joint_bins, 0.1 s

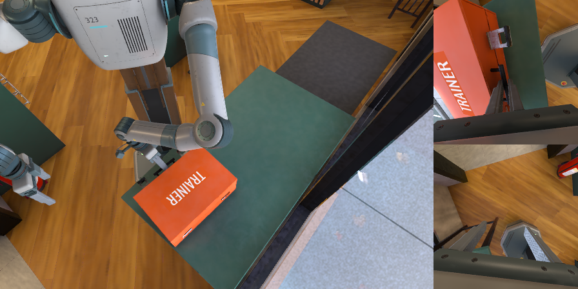R joints 73 72 -102 125 -111 70 -49, 422 -397 183, 0 0 -100, -97 -26 0, 100. L joints 67 3 -119 113 54 -98 63, 380 27 90, 23 33 -91, -81 -46 -37, 12. Torso joints 926. Base. Camera 881 159 1103, -48 9 -87, 20 98 -1

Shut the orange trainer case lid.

128 128 128 128 128 128 128 199 128 128 128 127 128 128 127 15 128 128 128 128
